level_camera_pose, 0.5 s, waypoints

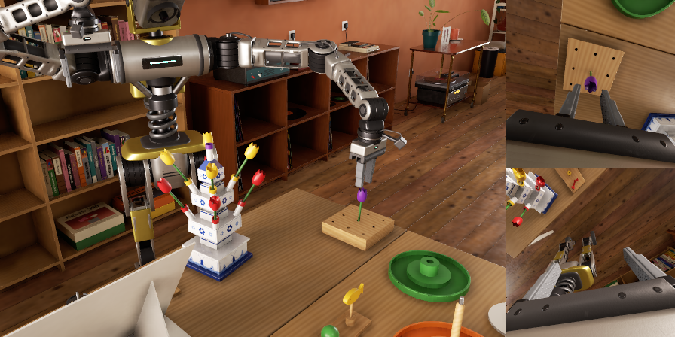R -420 269 1215, 0 100 0, -94 0 -33, 110. L 296 578 1216, -6 100 0, -70 -4 -71, 35. Base. Camera 1505, -1 40 92, 100 3 0
R395567554500600500406500467110 L574645554494600500430496429035 B500500500

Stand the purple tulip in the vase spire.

L573659554
